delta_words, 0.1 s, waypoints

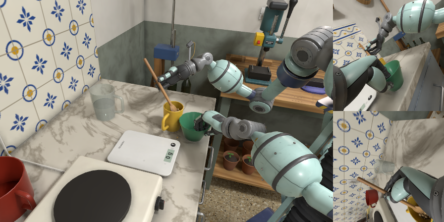R -12 382 761, -57 -5 -82, -62 68 39, 3, tips 14 37 124, 21 55 125, 4 57 125, -13 57 122. L 165 509 626, -23 91 35, 51 42 -75, 0, tips 16 -37 124, 21 -50 125, 4 -51 125, -13 -57 121. Camera 567, 3 56 83, 100 -5 0

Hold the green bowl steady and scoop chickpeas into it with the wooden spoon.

R up 42 tipaway 0 close 3t503515494i499491496m501497499r500496499 L up 1 near 1 tipaway 0t501492497i500505498m500502499r500501500
